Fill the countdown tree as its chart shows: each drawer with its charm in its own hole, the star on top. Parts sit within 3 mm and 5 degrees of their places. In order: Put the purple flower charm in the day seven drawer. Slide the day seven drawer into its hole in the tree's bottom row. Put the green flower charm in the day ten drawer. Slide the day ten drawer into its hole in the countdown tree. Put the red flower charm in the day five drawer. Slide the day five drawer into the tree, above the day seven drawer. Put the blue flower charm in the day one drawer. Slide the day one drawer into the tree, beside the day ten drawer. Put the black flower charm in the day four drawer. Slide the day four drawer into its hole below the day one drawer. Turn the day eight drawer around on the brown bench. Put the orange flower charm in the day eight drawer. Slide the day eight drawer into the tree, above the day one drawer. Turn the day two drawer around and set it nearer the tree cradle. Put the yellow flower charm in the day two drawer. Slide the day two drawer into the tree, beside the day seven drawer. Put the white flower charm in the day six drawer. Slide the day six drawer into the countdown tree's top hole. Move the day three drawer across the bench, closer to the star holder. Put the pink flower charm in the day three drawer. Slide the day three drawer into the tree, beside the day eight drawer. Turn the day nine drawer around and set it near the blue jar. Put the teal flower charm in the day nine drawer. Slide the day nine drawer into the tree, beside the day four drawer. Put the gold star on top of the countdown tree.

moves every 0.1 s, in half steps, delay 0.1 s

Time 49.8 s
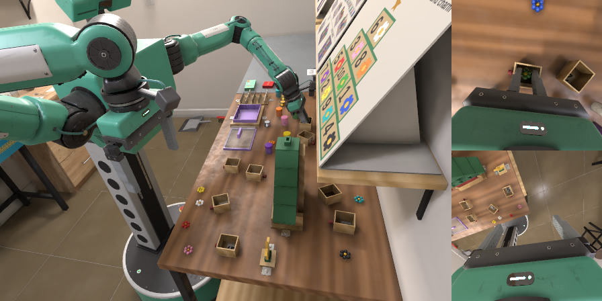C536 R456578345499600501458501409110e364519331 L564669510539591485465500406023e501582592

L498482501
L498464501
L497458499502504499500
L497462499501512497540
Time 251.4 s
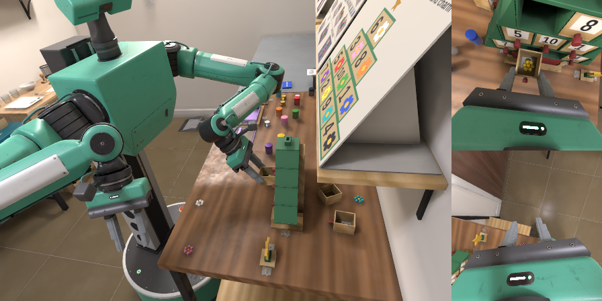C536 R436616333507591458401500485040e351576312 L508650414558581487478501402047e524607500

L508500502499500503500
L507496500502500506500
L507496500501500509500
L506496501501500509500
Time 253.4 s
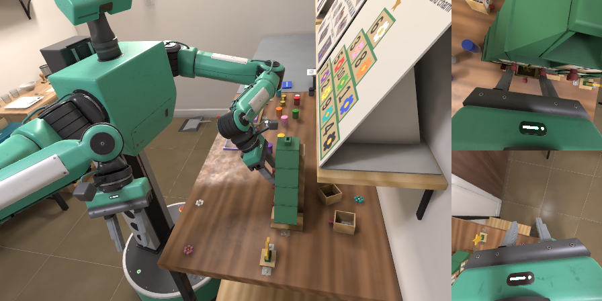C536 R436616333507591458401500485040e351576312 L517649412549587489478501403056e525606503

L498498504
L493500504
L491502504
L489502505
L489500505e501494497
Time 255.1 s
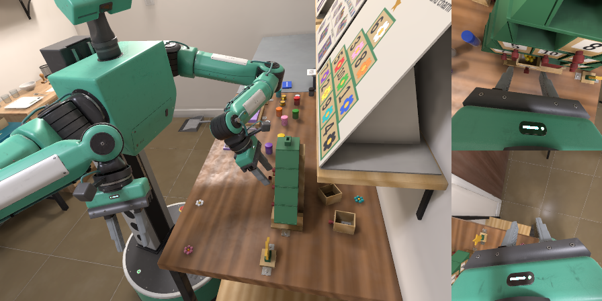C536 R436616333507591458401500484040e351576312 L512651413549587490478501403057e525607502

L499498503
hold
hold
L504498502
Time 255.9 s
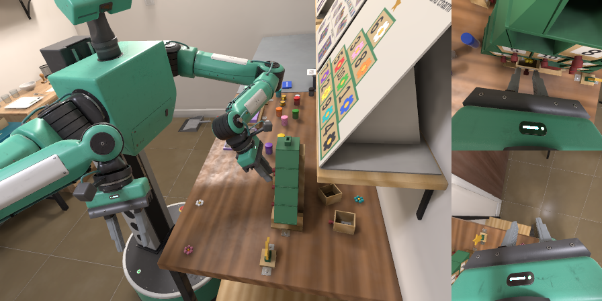C536 R436616333507591458401500484040e351576312 L514651412549587489478501403026e525607502

L510498501
L510498501
L510498501
L509498499
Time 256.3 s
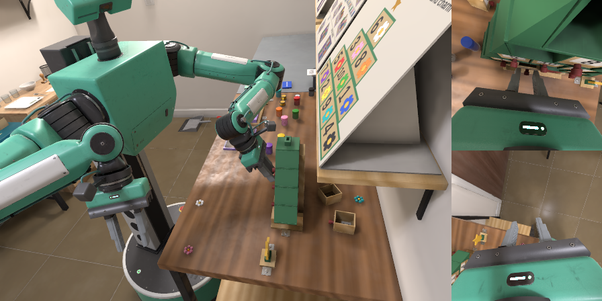C536 R436616333507591458401500484040e351576312 L516651412549587490478501403026e525606503

L509498499
L509498499
L510498501
hold
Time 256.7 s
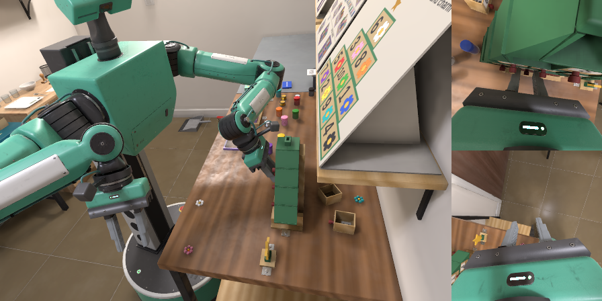C536 R436616333507591458401500484040e351576312 L518651411549587490478501403026e525606503

hold
hold
L489498505
L474498508497500499500
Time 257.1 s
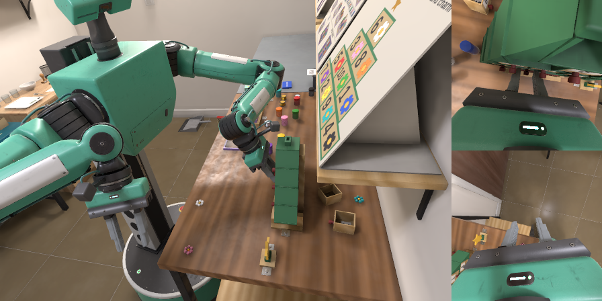C536 R436616333507591458401500485040e351576312 L518651411549587489477501403026e525606503

L462500508497506499500
L458500509498516501513e501500504
L446504505499530503500e503496508
L432508502502544503500
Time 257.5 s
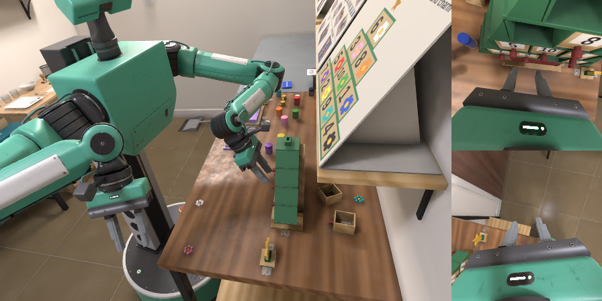C536 R436616333507591458401500484040e351576312 L510651412547587484469499405039e525607504

L418514499502556503500
L408516499502562503500
L403516499502564503500
L405516501502564503500e499498498
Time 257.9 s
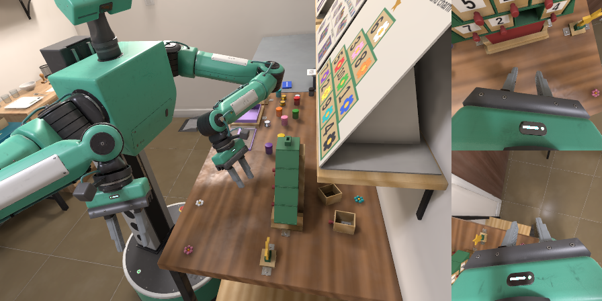C536 R436616333507591458401500485040e351576312 L492654412535588468432500426039e525608505

L403518502504564502500e500496493
L406516503504564502500e498496487
L404516504504564502500
L405516505504562502500
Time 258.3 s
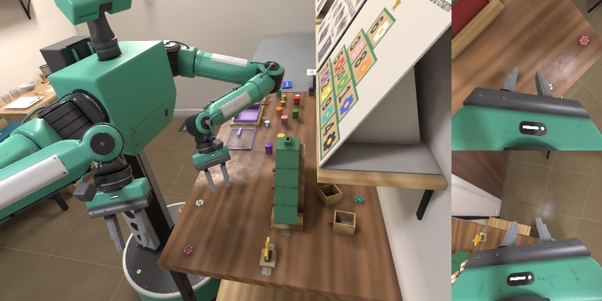C536 R436616333507591458401500485040e351576312 L471658411515589458406500467039e525607504

L412516505504556502500
L427514505503550501500
L453508505503536501500
L474504505501522502500
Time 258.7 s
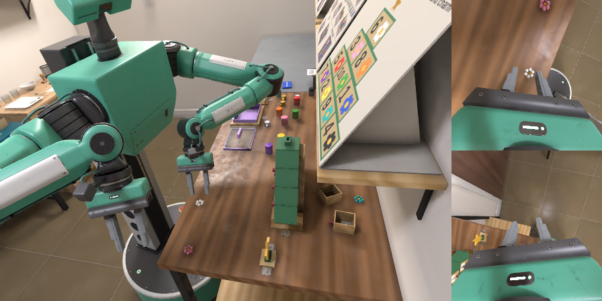C536 R436616333507591458401500485040e351576312 L453662412497590457400500507039e524608498

L491502504500512500500
hold
hold
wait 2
L500508500
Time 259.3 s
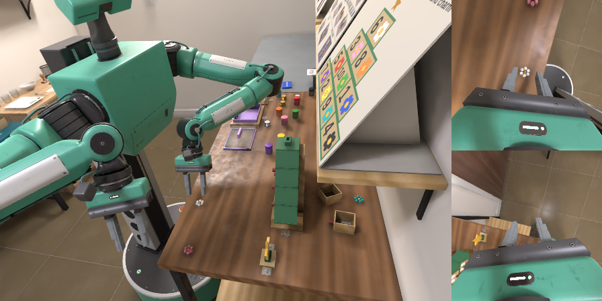C536 R436616333507591458401500484040e351576312 L451662412494591458401500515039e523607497

L500522500e498508501
L500536500500498500500e497516502
L502540499
L501534502
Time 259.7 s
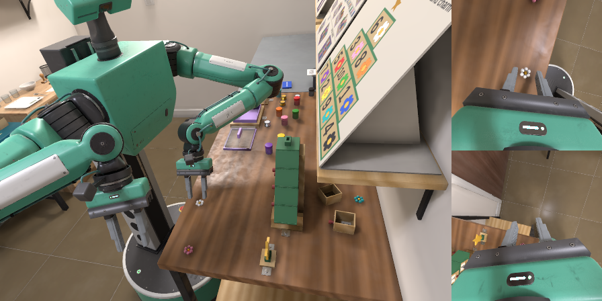C536 R436616333507591458401500485040e351576312 L452667411494591458401500514039e523609497

L499522503
L499510503
L499502503500500500461
hold
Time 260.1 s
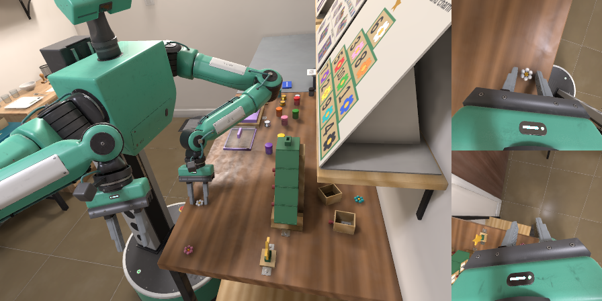C536 R436616333507591458401500484040e351576312 L452672411494591458401500514039e522613498

hold
hold
L498496501
L498480501
L505464504500496500500
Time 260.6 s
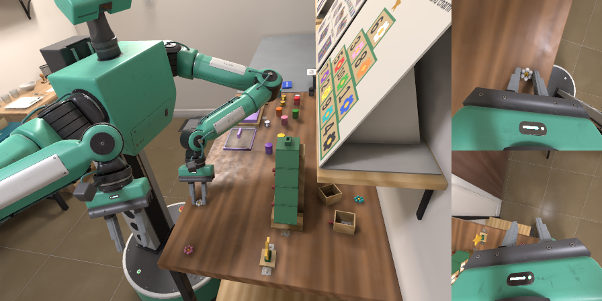C536 R436616333507591458401500485040e351576312 L452672411494591458401500514027e522613498

L532454522500486500500
L561452541498476501500
L585462559498472501500e524468594
L599474566500472500500e522466613
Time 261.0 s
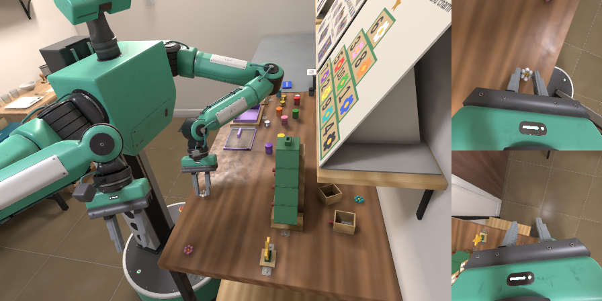C536 R436616332507591459401500484040e351576312 L459664415498590457400499504027e525608505

L602480567500472500500e513470617
L605484567502472499500e504474618
L603488568502472499500e495476616
L605488567500470500500e488474611
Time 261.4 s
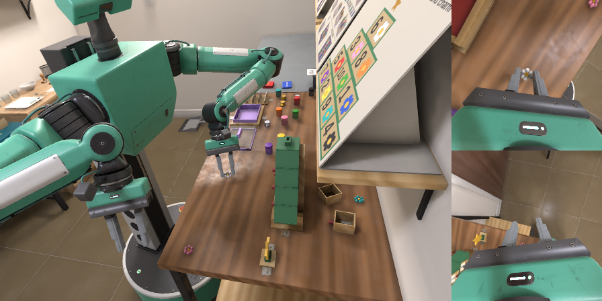C536 R436616333507591458401500484040e351576312 L481659430507591458402499482027e528601531

L608488565500466500500e484472602
L611488558499466498500
L616488548499464498500
L619490538502460499500
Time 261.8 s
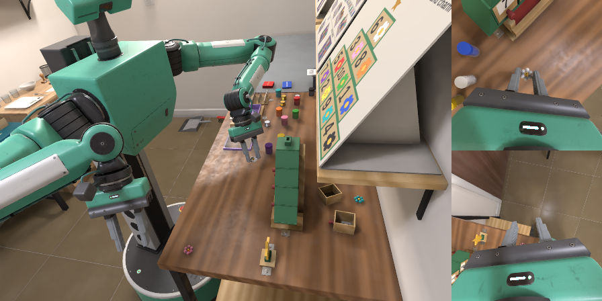C536 R436616333507591458401500484040e351576312 L505657444517590461409499459027e524596553

L622494525502460499500
L624498509500460500500e502492499
L624502495499460498500e510492479
L623502486501462497500
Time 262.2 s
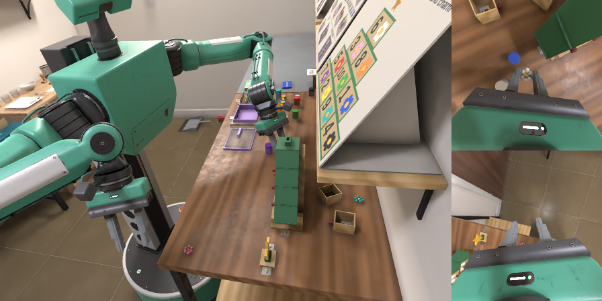C536 R436616333507591458401500485040e351576312 L532656450527591468425499434027e522594559

L621506480501464497500
L618508475499464498500
L609512473499466498500e517508431
L597514472501468497500
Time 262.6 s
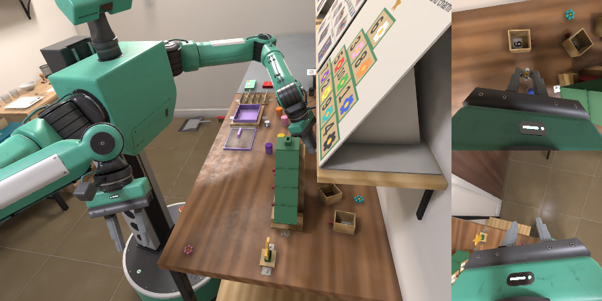C536 R436616333507591458401500484040e351576312 L556657446534591476444499417027e525595549

L568514479501476497500
L537514487499486498500
L516506494499494498500
hold
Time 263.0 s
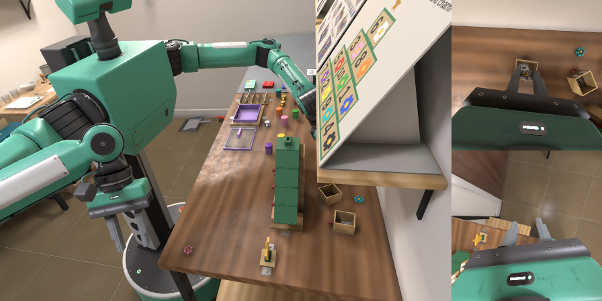C536 R437616332507591459401500484040e350576312 L575661441539591484463500407027e527597539

hold
hold
L498500501
hold
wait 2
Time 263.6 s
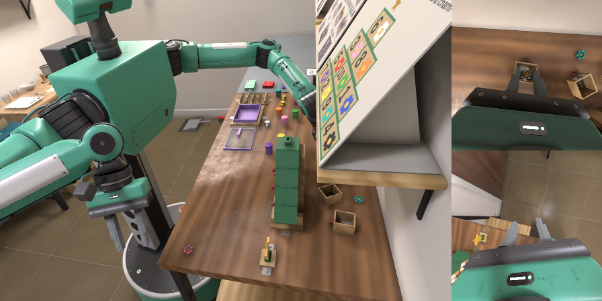C536 R436616333507591458401500485040e350576312 L575661441540591484464500407027e528597538

L499498503
L502500503500498500500
L502502503
L501506502
L498508501
L498510501
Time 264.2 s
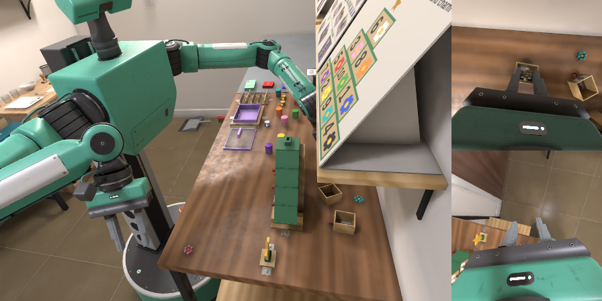C536 R436616333507591458401500485040e350576312 L576662441540591485464500407027e528597537

L499510503
L499508503
L498508504
L498508501
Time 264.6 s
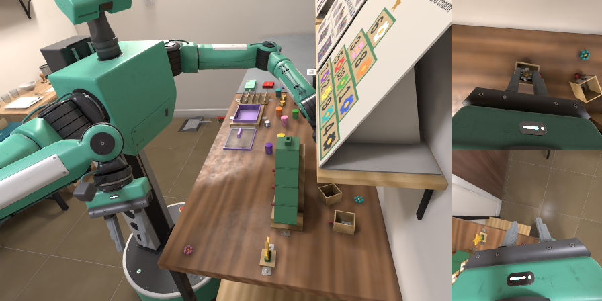C536 R436616333507591458401500484040e350576312 L576664441540591485464500407027e527599537

L498508501
L498508501
L499508503
L499510503
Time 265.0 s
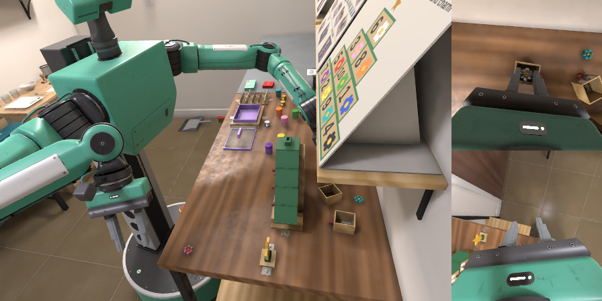C536 R436616333507591458401500484040e350576312 L576666441540591485464500407027e527600537

L499510503
L499510503
L499506503500498500510
L498502501500498500506
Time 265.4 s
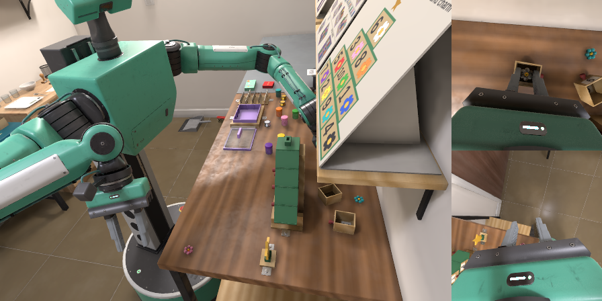C536 R436616333507591458401500484040e350576312 L576669441540591485464500407027e527601537

L498498501
hold
hold
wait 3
L499498503500502500494
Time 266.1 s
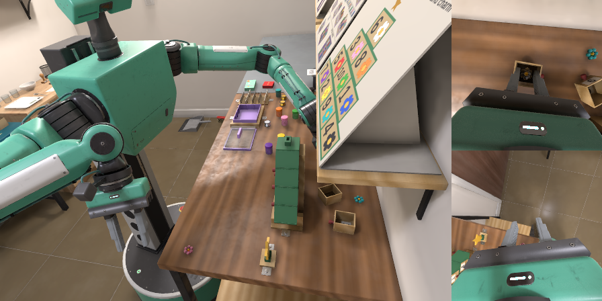C536 R436616333507591458401500485040e350576312 L576670441540591485465500406029e527601536

Le502494496
L499498503500500500500
L498498501
hold
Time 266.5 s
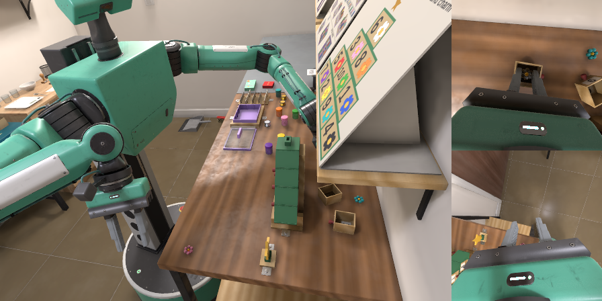C536 R436616333507591458401500485040e350576312 L576669441540591485465500406023e527600536

hold
hold
L499482503
L499466503
L499456503500496500500
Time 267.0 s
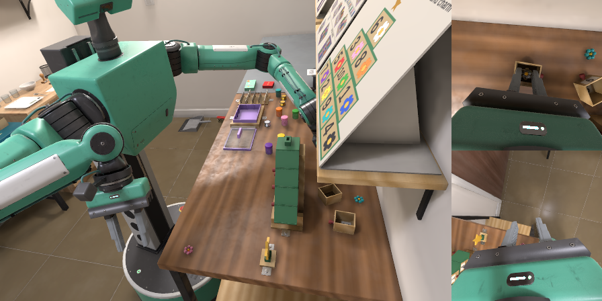C536 R436616333507591458401500484040e350576312 L576667441539591485465500406023e527600537

L506458501499488498540
L521472498499472498540
L532488498499454498531e505498453
L531496499499442496500e505500442
